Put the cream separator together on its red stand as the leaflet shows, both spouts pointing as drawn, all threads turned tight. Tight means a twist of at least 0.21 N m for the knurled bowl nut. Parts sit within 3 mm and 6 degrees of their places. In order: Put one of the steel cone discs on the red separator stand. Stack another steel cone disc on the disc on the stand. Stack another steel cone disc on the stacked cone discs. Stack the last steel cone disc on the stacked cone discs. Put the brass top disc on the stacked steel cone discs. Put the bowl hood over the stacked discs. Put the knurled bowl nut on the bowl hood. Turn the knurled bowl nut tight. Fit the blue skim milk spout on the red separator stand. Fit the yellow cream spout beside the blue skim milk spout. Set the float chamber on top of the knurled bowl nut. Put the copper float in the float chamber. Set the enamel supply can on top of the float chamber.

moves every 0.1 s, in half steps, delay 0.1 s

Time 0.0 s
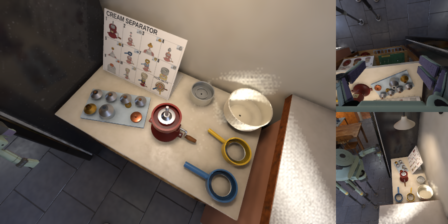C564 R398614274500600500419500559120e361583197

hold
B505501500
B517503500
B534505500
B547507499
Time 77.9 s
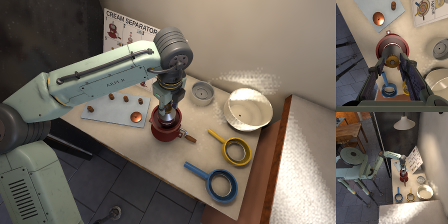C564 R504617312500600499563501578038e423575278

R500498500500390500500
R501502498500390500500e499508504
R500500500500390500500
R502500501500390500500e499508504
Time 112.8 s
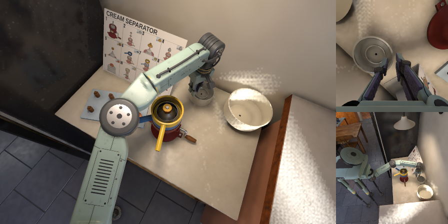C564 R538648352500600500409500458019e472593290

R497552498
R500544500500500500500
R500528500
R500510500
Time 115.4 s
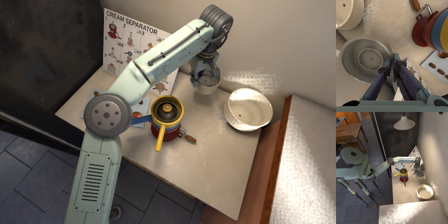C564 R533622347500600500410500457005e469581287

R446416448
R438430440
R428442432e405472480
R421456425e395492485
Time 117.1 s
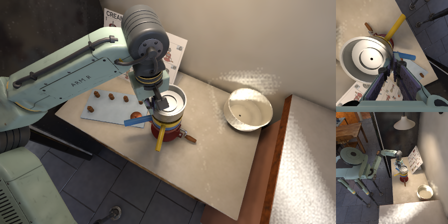C564 R491605307500600500410500457005e414575272

R500526500
R500520500
R501512498
hold
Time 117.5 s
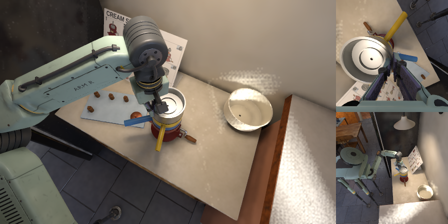C564 R491609307500600500410500457005e412577273

hold
R500502500500500500510
R500502500500500500509
hold
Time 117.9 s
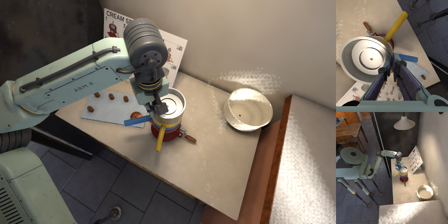C564 R491610307500600500410500457005e412578273

hold
hold
hold
R500474500
R499452502500502500531
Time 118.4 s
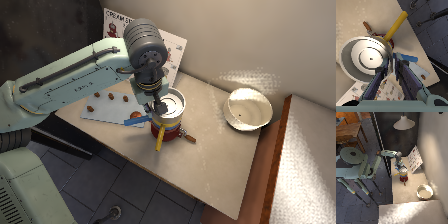C564 R491610307500600500410500457015e412578273

R486448505500512500500
R466462512500524500500e490496490
R440486531500540500500e473520493
R424508546500554500500e464524488
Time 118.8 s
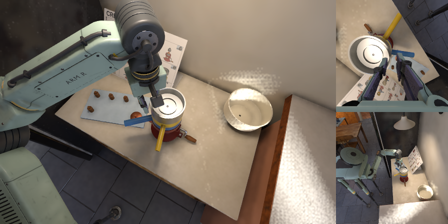C564 R488601308500600500407500464026e413575272

R426532560500564500500e467526491
R440548565500570500500e476520492
R460566558500572500500e483526500
R474582546502572501500e483524500
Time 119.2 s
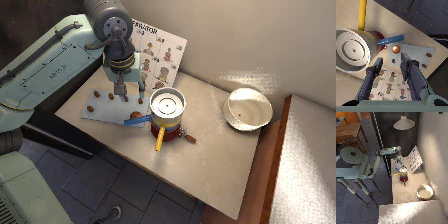C564 R475604317501600500400501500046e406581270

R483594530502572501500e480532500
R487596518502572501500e480544503
R492602507502574501500e478542499
R494602501500570500500e478532493
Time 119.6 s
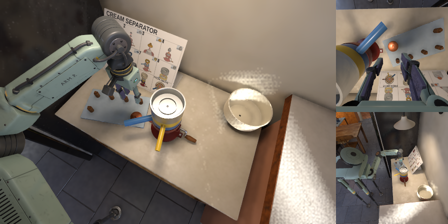C564 R470621325500600499413501549046e403588271

R496602495500566500500e478542496
R496602492500562500500e478556499
R499582492501548498500e484552501
R500560493501534498500e490538500
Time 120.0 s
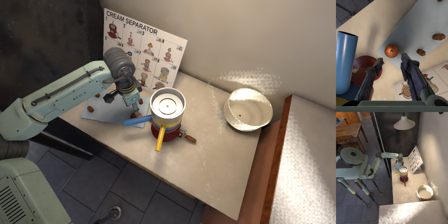C564 R469642326500600499447501584046e399597270

R501530496e496516499
R500510497500504500500
R500500500
hold
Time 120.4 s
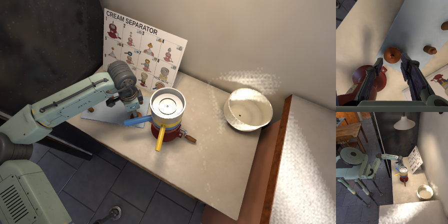C564 R469653324500600500465501594046e397602270

R500502500500500500480
R500514500
R498528499502500501500
R500536500
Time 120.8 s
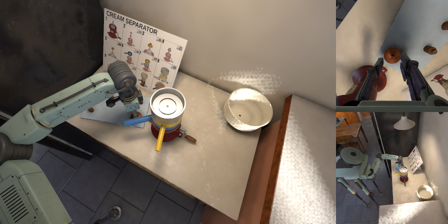C564 R469654324500600500465501594040e397602270

R500532500
R500518500
hold
hold
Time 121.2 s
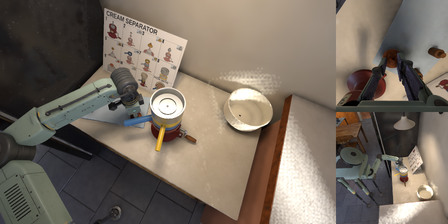C564 R469660324500600500465500594026e396605270

hold
R500500500500500500474
hold
hold
hold
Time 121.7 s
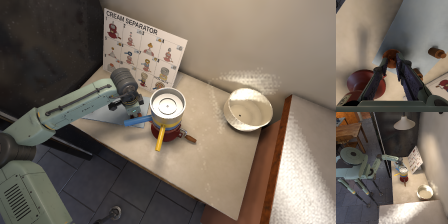C564 R468660324500600500465500594018e396605270

hold
hold
hold
hold
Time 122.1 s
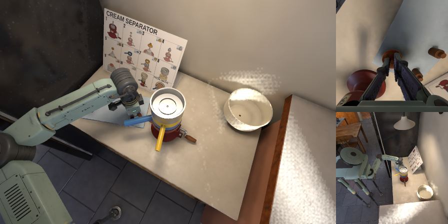C564 R468660324500600500465500594009e396605270

hold
hold
R500474500
R500444500e504468498
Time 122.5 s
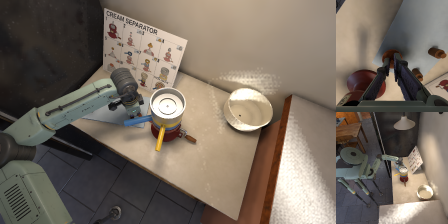C564 R468660324500600500465500594009e396605270

R503412500e510454500
R503396500e514448501
R506386499e517444500
R507388498e522444501
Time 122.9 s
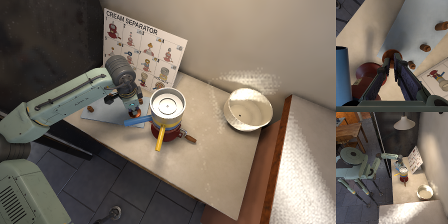C564 R469644324500600501465499594009e398597270

R511388495e526444502
R514390495e528440498
R519388494e536440502
R527390490e542442503
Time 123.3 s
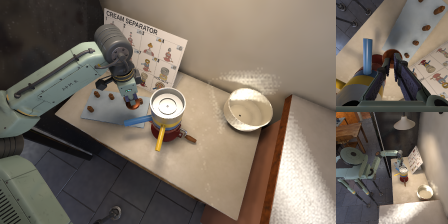C564 R471621324500600500465500594009e402586270

R538398488e547448507
R552406483e556446509
R569434476e558456513
R586462471e558468515
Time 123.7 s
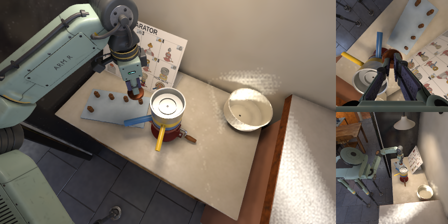C564 R477602322500600500465500594009e412574271

R596490471e557482520
R597508469e556490521
R578518475e541496518
R552522483e523502512
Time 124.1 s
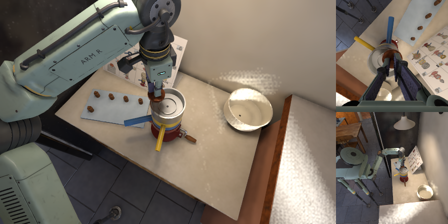C564 R497596315499600500465500594009e424569275

R524516491
hold
R500500500
hold
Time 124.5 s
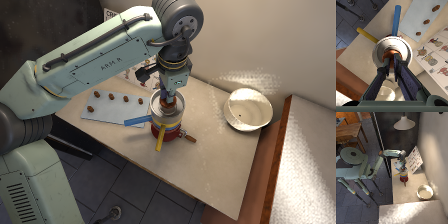C564 R504599312499600500465500594009e428570276

R500502500
R500512500
R500524500
R499534502
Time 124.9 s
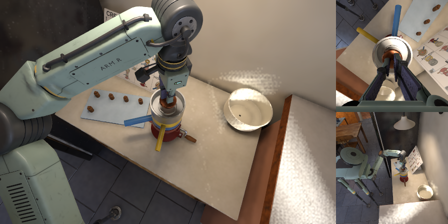C564 R504600312500600500465500594009e427570277

R499536502
R500530500498500499500
R500522500
R500512500
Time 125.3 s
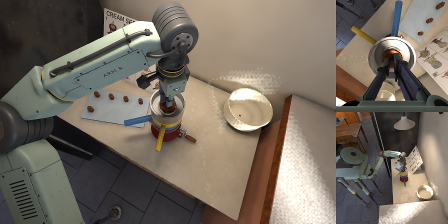C564 R504606313500600500465500594009e425574278

R500506500
hold
hold
R500500500500500500511
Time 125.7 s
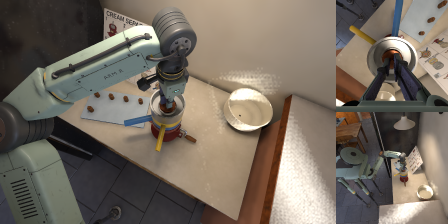C564 R504608313500600500465500594009e425575278

Re501494496
hold
hold
hold
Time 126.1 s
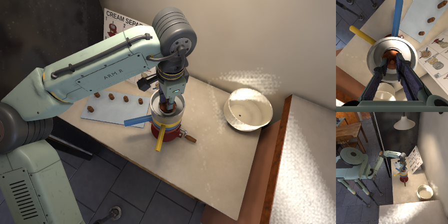C564 R504608313500600500465500594020e425574278

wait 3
R502474501500498500500
R509450501500494500500
R534444505500484500500
R562462510500474500500e566468504
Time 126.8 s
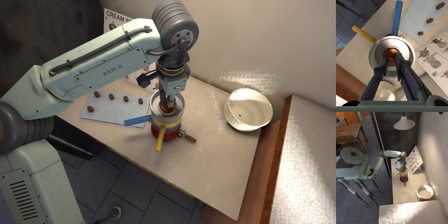C564 R504603313500600500463500593020e427572277

R591486517500462500500e588478512
R609504517500452500500e603504526
R617520519498444499500e610518529
R618530522498442499500
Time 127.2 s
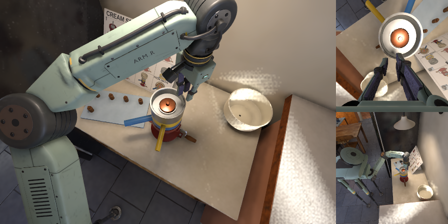C564 R521598316500600499441501581020e444569280

R616534521500440497500
R613538521501440498500
R611544521502440497500
R609550520502440497500e601524490
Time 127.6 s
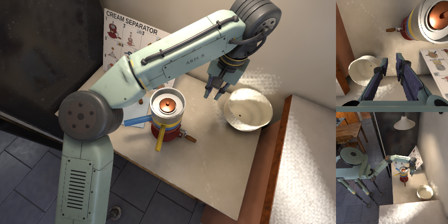C564 R544605320501600498414502550020e467572283

R601560517502440497500e594530490
R596572518502442497500e590538489
R578588515502448497500e567544497
R562596513501452498500e547546497
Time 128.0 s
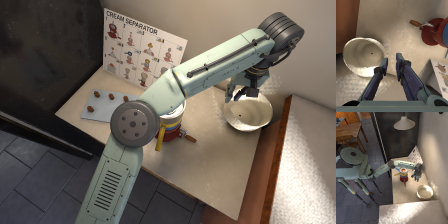C564 R563614323503600499401503516020e488579281

R539588508501462498500
R519566504501474498500
R503536502
R499514502501496498500
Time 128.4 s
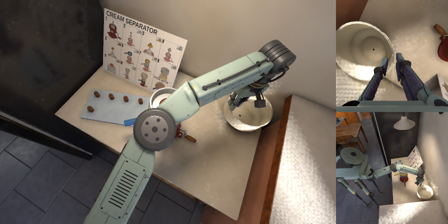C564 R575633325503600500401503484020e495587281

hold
hold
R501518498
R500536497
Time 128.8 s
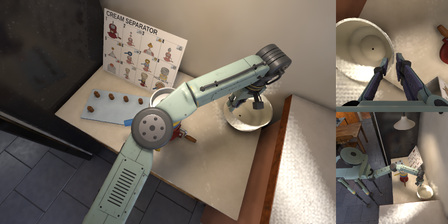C564 R574635325504600501402504482020e493587282

R500550497
R498552499
R500548500
R500540500
